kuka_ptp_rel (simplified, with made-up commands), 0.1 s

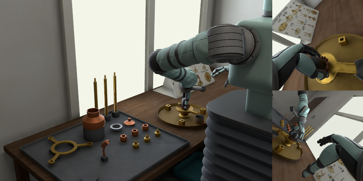R joints -2 29 26 87 133 -99 -52, 378 -372 150, 35 52 -78, 44 64 63, 81, tips 13 -10 103, 20 89 104, 5 90 105. L joints 72 10 -97 76 48 -46 72, 420 -132 69, 3 2 -100, -65 76 0, 46, tips 12 -8 105, 20 -66 105, 5 -67 105. Torso joints 346. Base. Camera -409 1063 698, 66 -66 -36, -71 -70 0

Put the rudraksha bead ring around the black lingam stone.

L: PTP_REL {A1 -0.06, A2 0.07, A3 0.02, A4 0.19, A5 -0.13, A6 -0.13, A7 0.15}
L: GRIP(31.6)
L: SET_thumb({thumb_x 0.3, thumb_y 3.1, thumb_z -0.4})
L: SET_index({index_x -0.1, index_y -1.4, index_z 0.8})
L: SET_middle({middle_x 0.1, middle_y -1.8, middle_z 0.0})
